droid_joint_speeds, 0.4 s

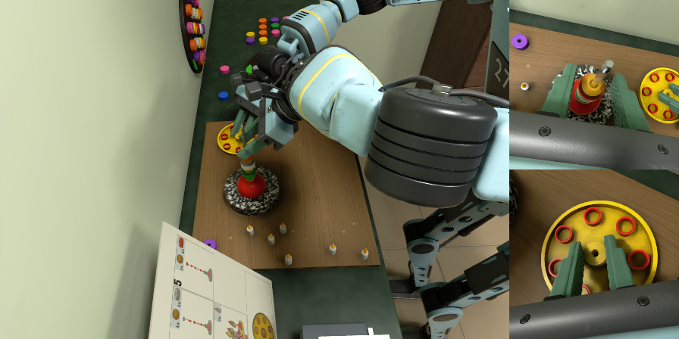R joints 80 45 -85 81 -98 31 -14, 616 -209 854, 48 48 -73, 71 -71 0, 23. L joints 120 3 -117 91 56 -66 -78, 577 -28 999, 68 0 -73, 0 -100 0, 37. Torso joints 476. Base. Camera 498 485 1535, 8 -64 -77, -100 -3 -8

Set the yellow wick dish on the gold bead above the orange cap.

[0.14, 0.08, 0.01, 0.20, -0.12, 0.14, 0.26, 1.00, 0.11, 0.08, -0.02, 0.29, -0.01, -0.08, 0.17, 0.66, -0.001, 0.000, 0.000, 0.000]
